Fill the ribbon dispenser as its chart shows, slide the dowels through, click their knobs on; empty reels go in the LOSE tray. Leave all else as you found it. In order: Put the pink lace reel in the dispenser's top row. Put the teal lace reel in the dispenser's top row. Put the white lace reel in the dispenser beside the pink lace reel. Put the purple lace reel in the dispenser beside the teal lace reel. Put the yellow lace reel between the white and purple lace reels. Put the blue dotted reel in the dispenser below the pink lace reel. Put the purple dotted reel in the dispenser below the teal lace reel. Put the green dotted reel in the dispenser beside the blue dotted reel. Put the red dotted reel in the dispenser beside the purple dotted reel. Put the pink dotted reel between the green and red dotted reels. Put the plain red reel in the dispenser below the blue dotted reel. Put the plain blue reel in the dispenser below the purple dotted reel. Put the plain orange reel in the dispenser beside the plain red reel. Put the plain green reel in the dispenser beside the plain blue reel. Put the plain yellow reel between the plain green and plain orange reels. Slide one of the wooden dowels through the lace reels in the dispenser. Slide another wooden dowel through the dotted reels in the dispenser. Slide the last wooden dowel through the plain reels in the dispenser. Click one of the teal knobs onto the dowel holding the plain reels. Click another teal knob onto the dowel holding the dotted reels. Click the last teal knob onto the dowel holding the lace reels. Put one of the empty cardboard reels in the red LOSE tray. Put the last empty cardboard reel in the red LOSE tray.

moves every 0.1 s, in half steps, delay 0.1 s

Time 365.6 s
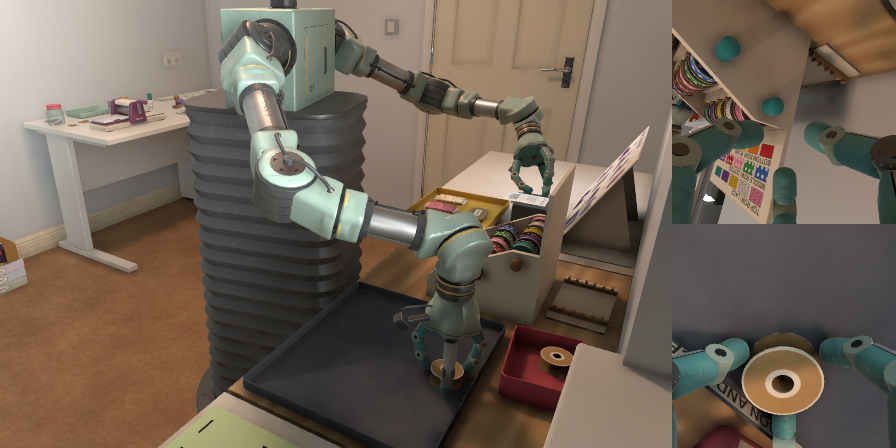C523 R546642431500600500520500598055t500465646i531518646m469518646e478564443 L622602553497558418571558539033t500525646i522488646m479488646e569564646

Rt500501500i499499500m501499500
Rt500504500i496498500m504498500
Rt500503501i497498501m503498501
Rt500504500i497498500m504498500
Rt500501499i498499499m502499499
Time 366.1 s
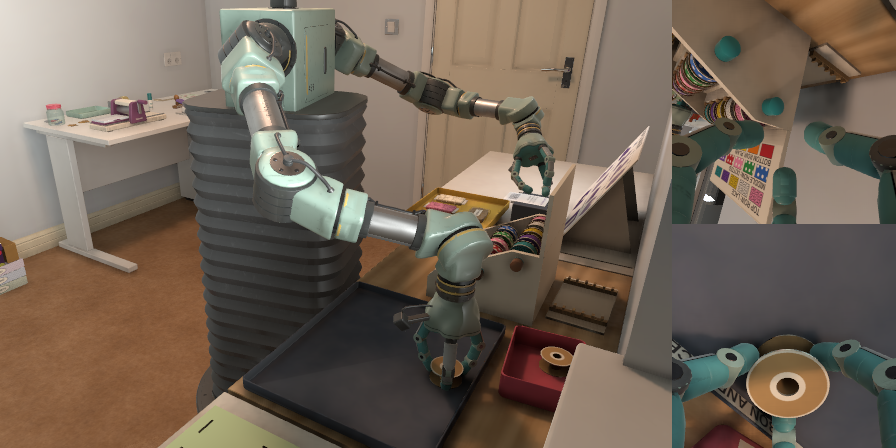C523 R546642431500600500520500598040t500472646i525514647m476514647e478564443 L622602553497558418571558539033t500525646i522488646m479488646e569564646

Rt500504498i494497497m506497497
Rt500507498i490495496m510494496
Rt500507498
hold
Rm507497498
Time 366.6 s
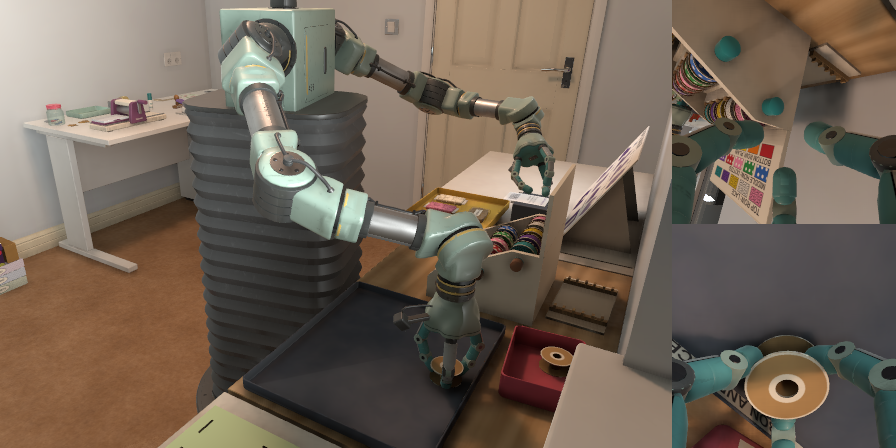C523 R546642431500600500520500598034t500475646i522512645m478512645e478564443 L622602553497558418571558539033t500525646i522488646m479488646e569564646

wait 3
R498494501
R498486501
R498472501
R502452503499504498500
R508434505498510497500
R523424507494524494500
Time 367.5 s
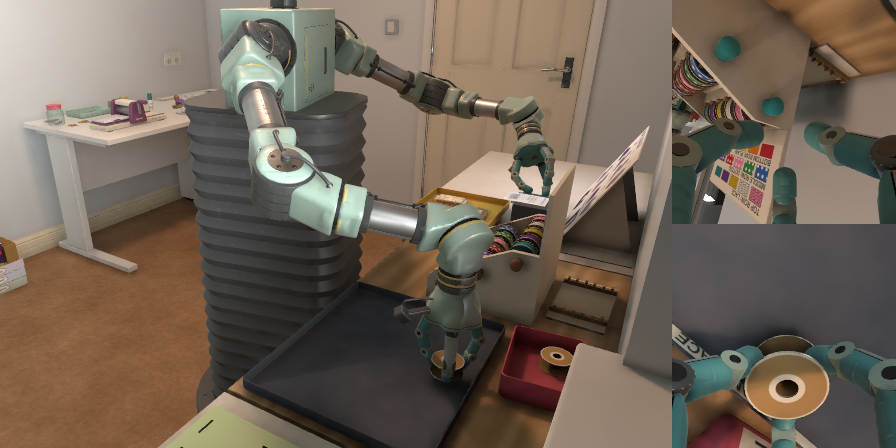C523 R546638431500600500521500598034t500475645i522512645m478512645e478563443 L622602553497558418571558539033t500525646i522488646m479488646e569564646

R537422510489538490500
R554430516484554486500
R568438519480568482500
R582456522477578481500
R592474523476586480500
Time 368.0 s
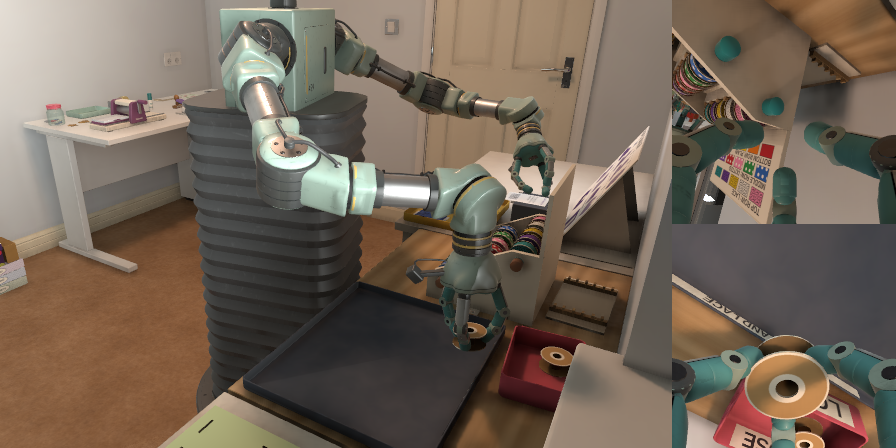C523 R554625432506599491546505588034t500475645i522512645m478512645e480558441 L622602553497558418571558539033t500525646i522488646m479488646e569564646

R601496520475588478500
R602514512475582478500
R592526500480566482500
R576530486485546488500
R550528478493526493500
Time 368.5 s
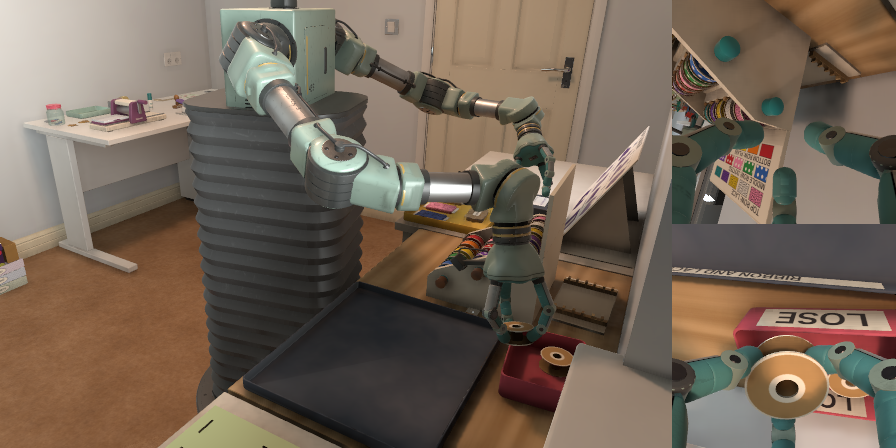C523 R574625434508595471587507549034t500475645i522512645m478512645e498561450 L622602553497558418571558539033t500525646i522488646m479488646e569564646

R531520478495512496500
hold
hold
hold
R498498501
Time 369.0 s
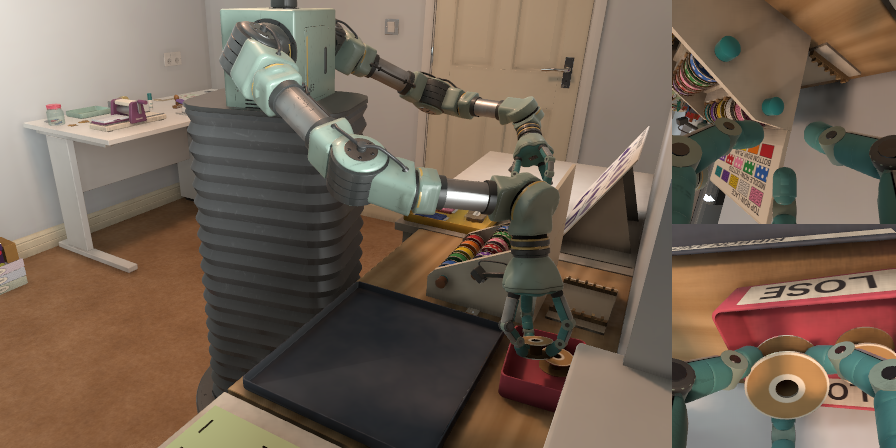C523 R581629431508594467592506538034t500475645i522512645m478512645e506562456 L622602553497558418572558539033t500525646i522488646m479488646e569564646

R498498501i494496498
hold
hold
R497500499
R499504498
R501514494
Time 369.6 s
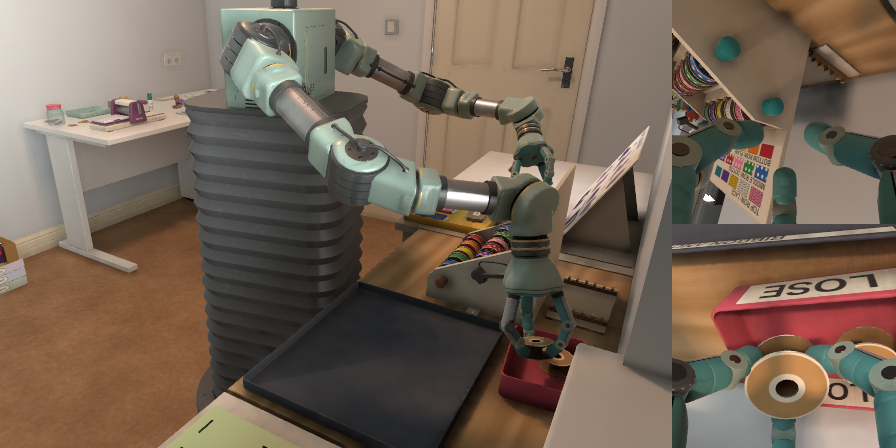C523 R581629430508594466592506539034t500475645i522512645m479512645e507562457 L622602553497558418571558539033t500525646i522488646m479488646e569564646

R504524491
R504534488
R504540488
R503540489
R500536493
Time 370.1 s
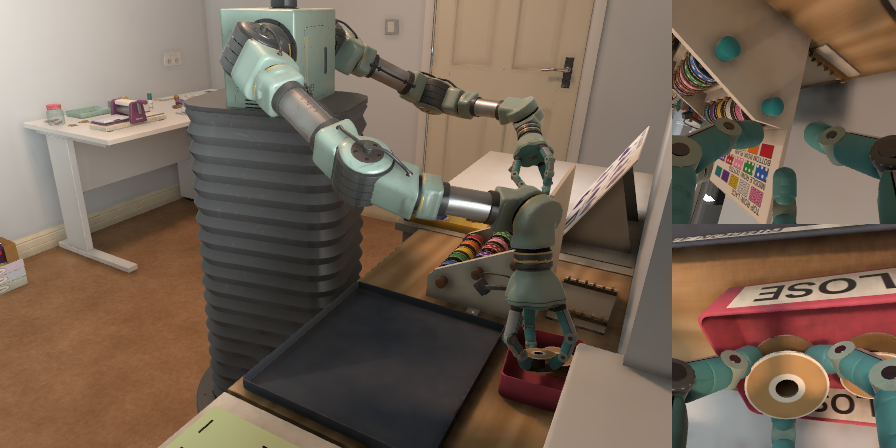C523 R582635428508594467592506538034t500475645i522512645m479512645e509564460 L622602553497558418571558539033t500525646i522488646m479488646e569564646

R498524497
R497516499
hold
hold
hold
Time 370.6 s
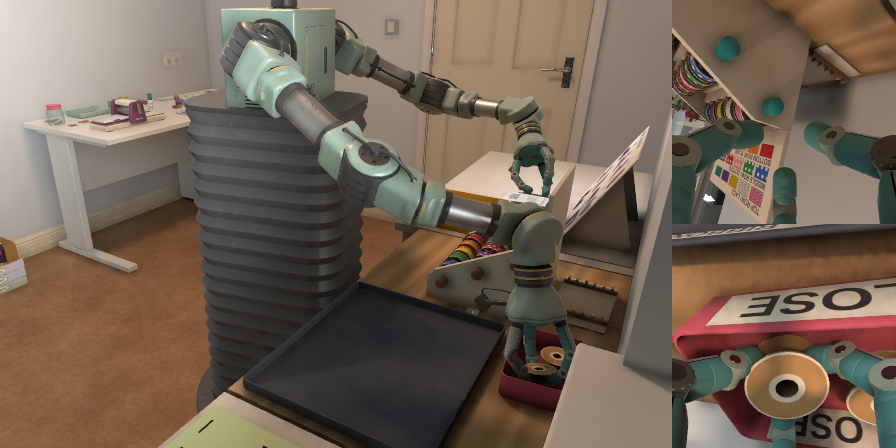C523 R583641427508594467592506539034t500475645i522512645m479512645e512565463 L622602553497558418571558539033t500525646i522488646m479488646e569564646

hold
hold
hold
Rt500506498i494497499
R495496503
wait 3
Rt500505498i495498499m505497498
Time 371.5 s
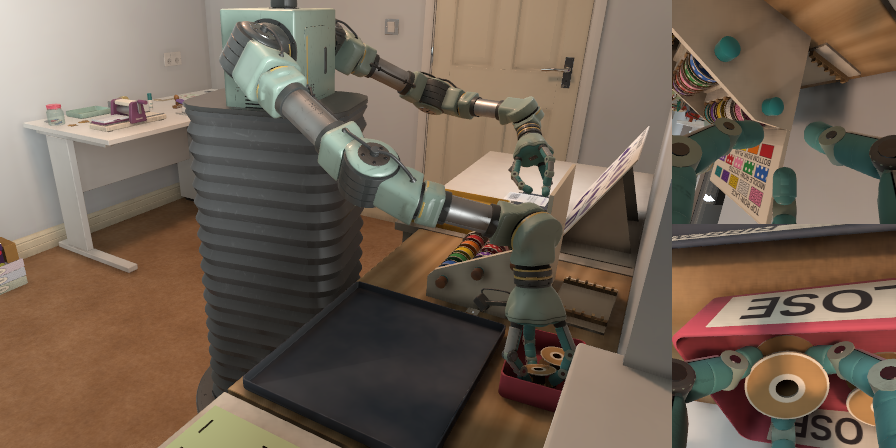C523 R583641427508594467592506539033t500475645i522512645m478512645e511565463 L622602553497558418571558539033t500525646i522488646m479488646e569564646

Rt500502500i498499500m502499500
Rt500499500i501500500m499500500
Rt500498500i502501500m498501500
Rt500497500i503502500m497502500
Rt500496500i504502500m497502500
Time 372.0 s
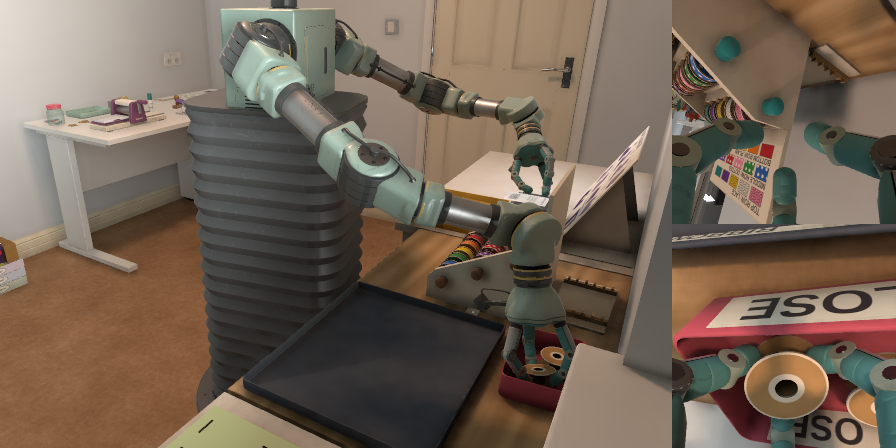C523 R583641427508594467592506539037t500473646i523513645m477513645e511565463 L622602553497558418571558539033t500525646i522488646m479488646e569564646

Rt500492500i508505501m493505501
Ri510506502m492506501
Ri507504502m494504501
Ri504503501m498501500
Rt500499501i504503501
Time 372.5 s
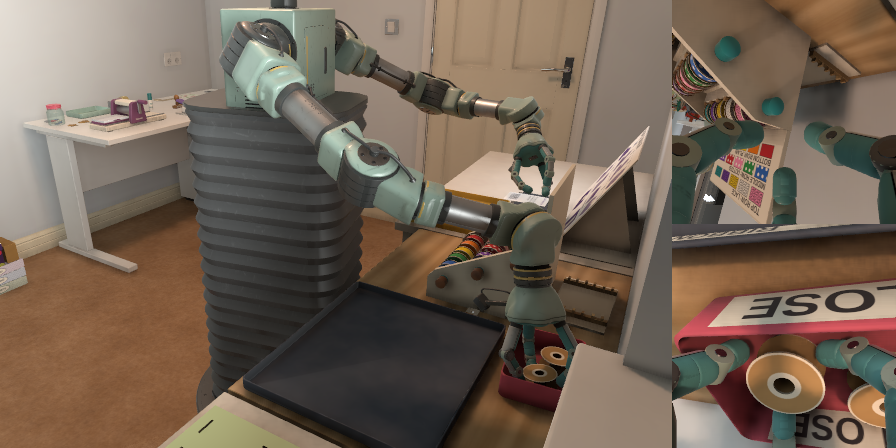C523 R583641427508594467592506539055t500465646i529517646m468518647e511565463 L622602553497558418571558539033t500525646i522488646m479488646e569564646

Ri504503501
Ri505503501
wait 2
R497496502
R497492502i505502501
R496482505
R494466509
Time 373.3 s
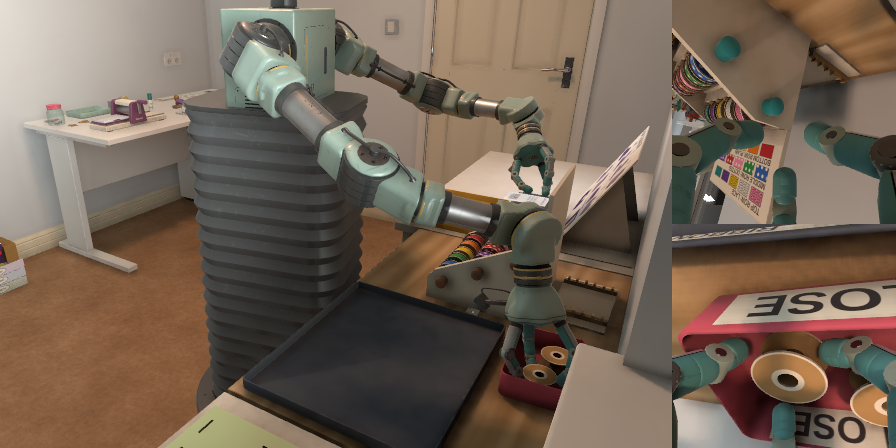C523 R583640427508594467592506539057t500464647i531518646m468518646e511565463 L622602553497558418571558539033t500525646i522488646m479488646e569564646

R490448518i501500500
R484432527i498499500
R470424540502500499500i497499500
R459418551
R443416556
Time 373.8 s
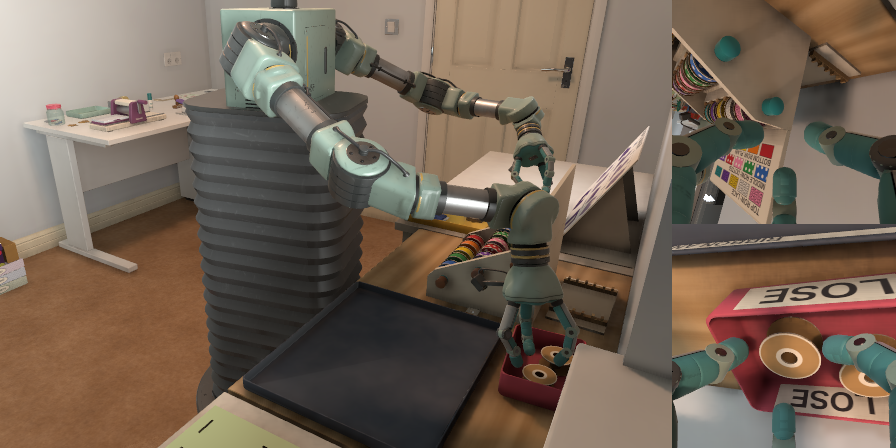C523 R581631431508594467592506539058t500464647i533519647m468518646e506564457 L622602553497558418571558539033t500525646i522488646m479488646e569564646

R433414558e446472451
R429418553
R431422548
R444436535
R459452525
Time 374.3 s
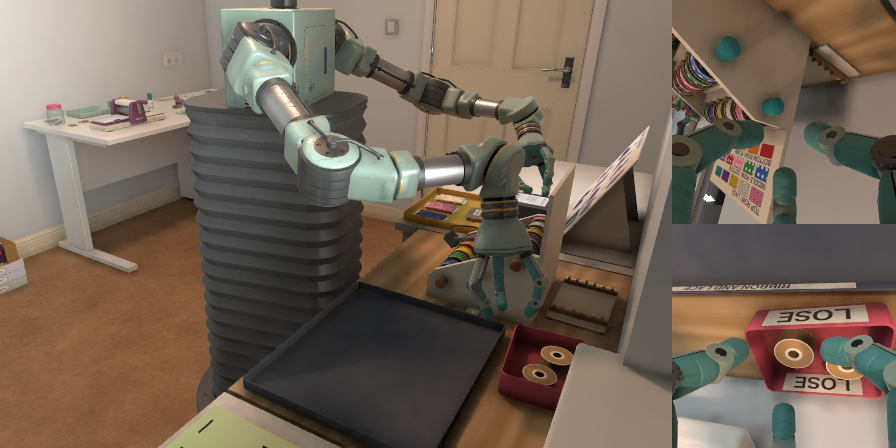C523 R569615441509594467592505539057t500464647i532519647m468518646e494558447 L622602553497558418571558539033t500525646i522488646m479488646e569564646

R474472516
hold
hold
hold
R498496501
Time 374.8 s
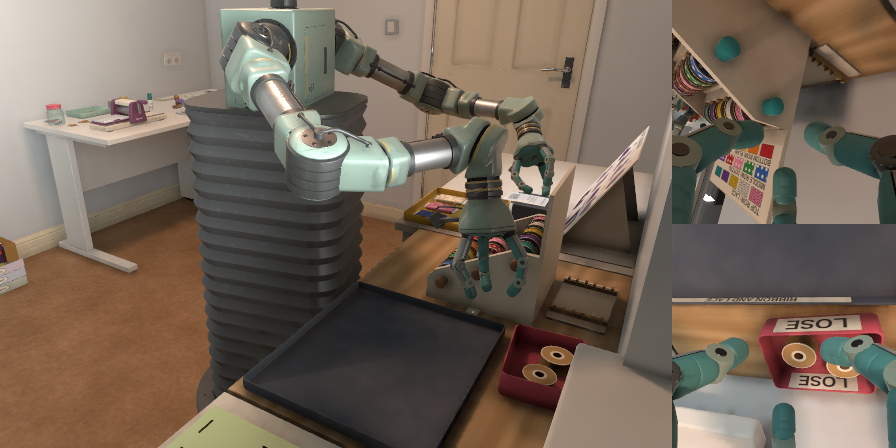C523 R564610444508594467592505539057t500464647i532519647m468518646e491555444 L622602553497558418571558539033t500525646i522488646m479488646e569564646

hold
hold
hold
hold
R501496502
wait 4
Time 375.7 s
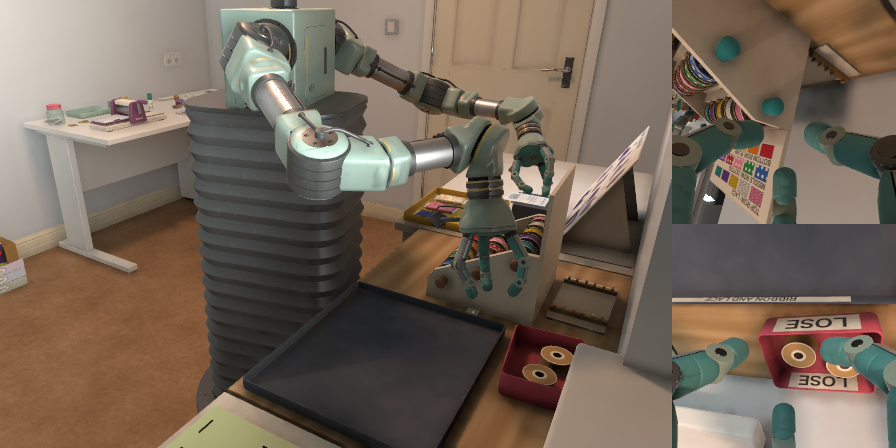C523 R564609444508594467592506539057t500464647i532519647m468518646e491555444 L622602553497558418571558539033t500525646i522488646m479488646e569564646

hold
hold
hold
hold
hold
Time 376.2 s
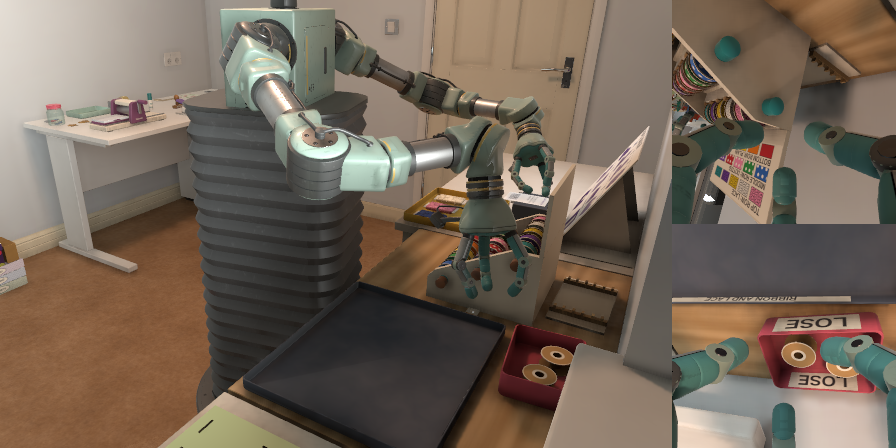C523 R564609444508594467592506539057t500464647i532519647m468518646e491555444 L622602553497558418571558539033t500525646i522488646m479488646e569564646

done
